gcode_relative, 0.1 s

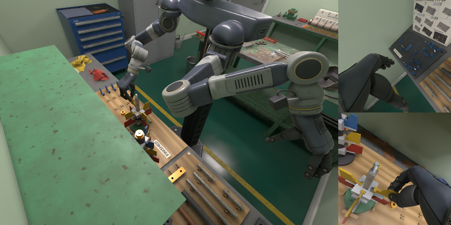R 415 -29 196, -3 14 -99, 97 23 0, 0, tips 15 38 125, 24 52 126, 6 54 125, -10 42 56, -22 41 51. L 180 621 422, 0 0 -100, 2 -100 0, 96, tips 15 12 123, 21 -106 124, 4 -106 125, -13 -107 122, -28 -104 102. Base. Camera 584 617 791, -38 -56 -74, -87 50 7

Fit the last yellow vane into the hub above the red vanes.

T1 G91 G1 X-0.1 Y1.0 Z-0.3
T2 G91 G1 X-0.4 Y-0.1 Z0.1
